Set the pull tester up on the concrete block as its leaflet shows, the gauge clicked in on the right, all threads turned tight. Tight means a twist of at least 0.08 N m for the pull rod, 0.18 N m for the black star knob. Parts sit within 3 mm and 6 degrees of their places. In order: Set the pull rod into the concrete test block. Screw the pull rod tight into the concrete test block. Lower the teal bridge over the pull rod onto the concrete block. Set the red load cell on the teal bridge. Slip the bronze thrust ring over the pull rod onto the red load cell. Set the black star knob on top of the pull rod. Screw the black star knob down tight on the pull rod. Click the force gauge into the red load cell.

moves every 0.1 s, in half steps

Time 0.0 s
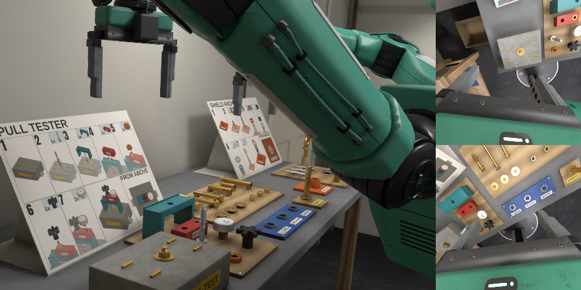C510 R523532540499600500578501562110e612491564 L465518430500600500579500562110e495481343

R504498500 L504498500
B500500505
B500500517
B500500533
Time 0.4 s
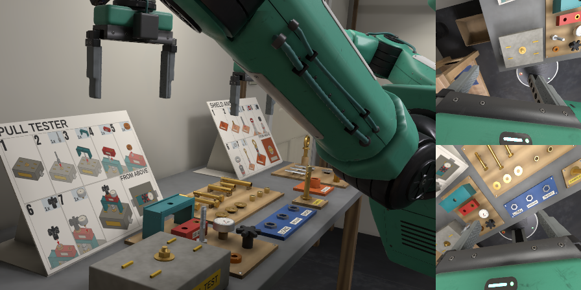C510 R519532537499600500576501565110e610491564 L466517425500600499577500564110e497481341

B500500548
B500500559
B500500567
B500500571
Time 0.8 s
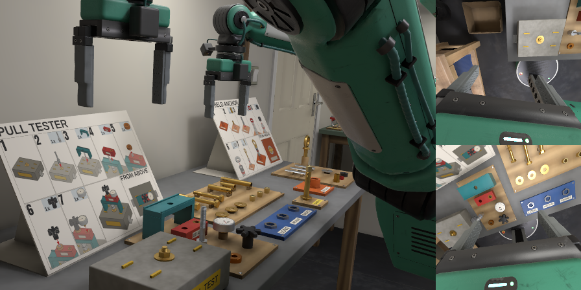C510 R501532518499600500564500577110e588490561 L469518398501600500564500577110e513481322

B500500570
B500500564
B500500555
B500500542
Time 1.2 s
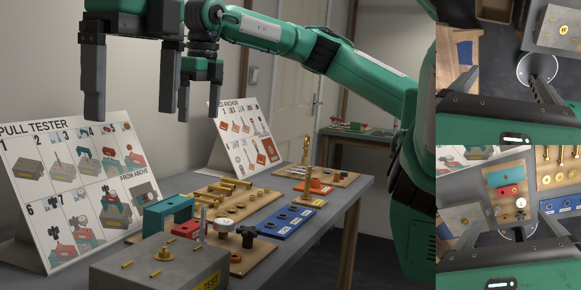C510 R488532495499600500549500587110e563490553 L477518372501600500549500587110e535481304

B500500525
hold
hold
hold
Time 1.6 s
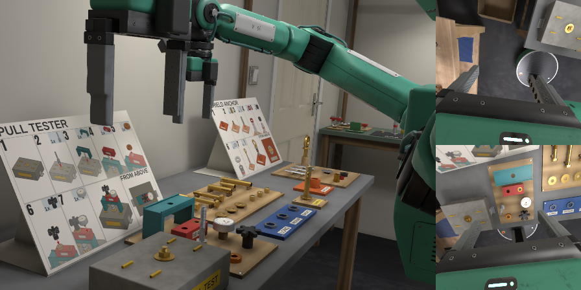C510 R486532492499600500546500589110e558491550 L479518368501600500547500588110e541481301

hold
hold
R512518484500480500500
R520542467500456500460
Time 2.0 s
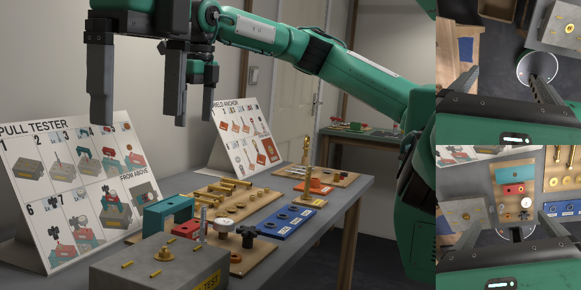C510 R487535490499600500537500593110e558491550 L479518368501600500547500588110e541481301

R529570452500434500460
R531588442500424498460
R532600446500428498460e473554493
R527600455500440500469e477552495
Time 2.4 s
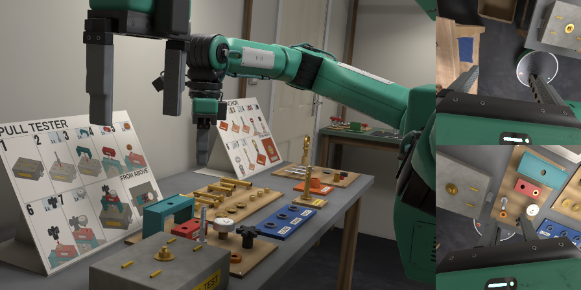C510 R492554479500600501487499599034e553501550 L478518368501600500547500588110e541481301

R521584473498462500500e484546498
R513560486498482500500
R506530497500494500500
R502508500
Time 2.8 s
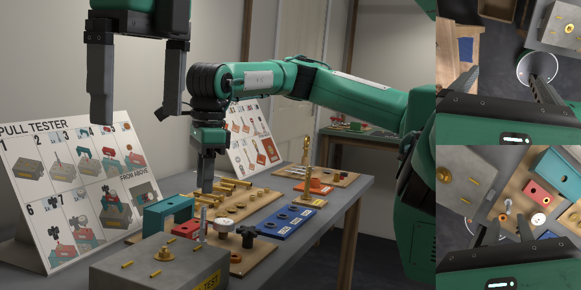C510 R494565476500600500474500596034e550508550 L478517368501600500547500588110e541481301

hold
hold
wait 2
R504496502
hold
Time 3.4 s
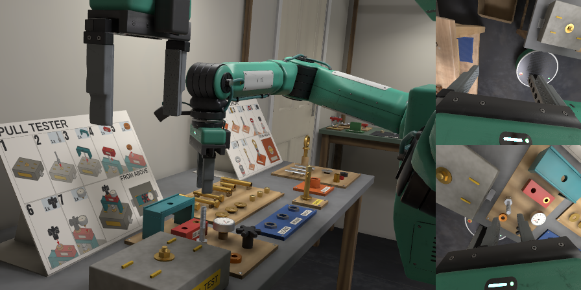C510 R494565476500600500474500597034e550508550 L478518368501600500547500588110e541481301

R504496502
hold
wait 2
R504518502
R506538501498498502500
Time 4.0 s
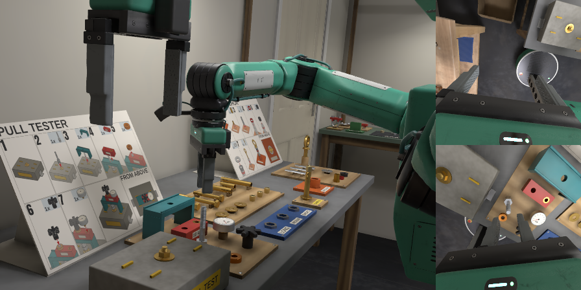C510 R494566476500600500474500597034e550509550 L479518368501600500547500588110e541481301

R506556501
R502560504
R502552502
R502534500
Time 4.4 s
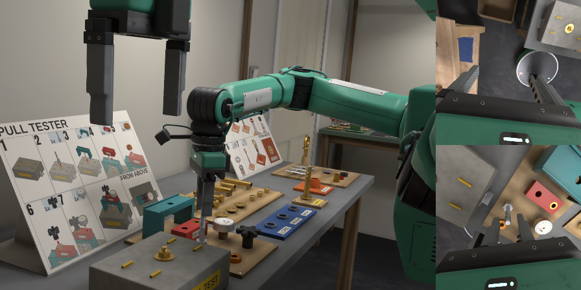C510 R494578476499600500473500596034e550516551 L478518368501600500547500588110e541481301

R504516500
hold
hold
R502498502500500500467
